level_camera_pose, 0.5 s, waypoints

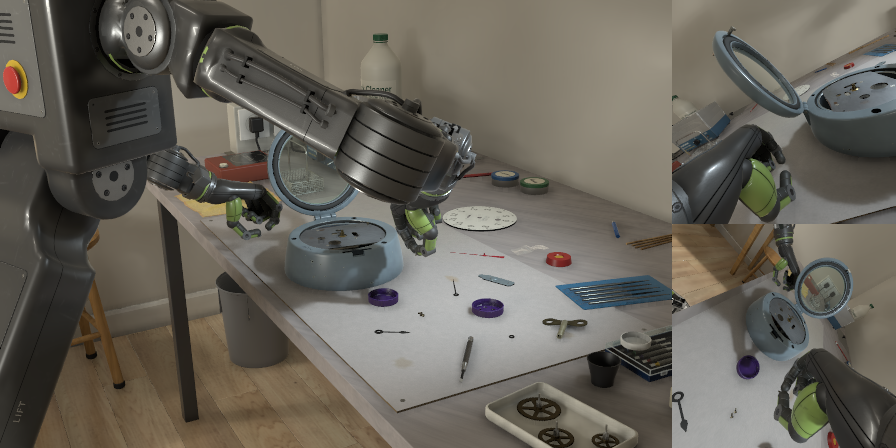R 110 472 1196, 18 98 8, -42 1 91, 0, tips 18 39 106, 19 53 108, 6 43 72, -10 41 63, -22 39 57. L -154 528 1471, 37 93 -1, -79 31 -53, 3, tips 17 -34 107, 18 -60 107, 6 -43 74, -10 -40 66, -21 -39 59. Base. Camera 554, -1 33 94, 100 4 0
R527618549518598508458501591000t500500500i500500500m500500500r500500500l500500500 L462632618537593499421531447003t500500500i500500500m500500500r500500500l500500500 B500500500

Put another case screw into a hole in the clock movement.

R520615574528596507474500597000t500501499i500499499 Lm500500499
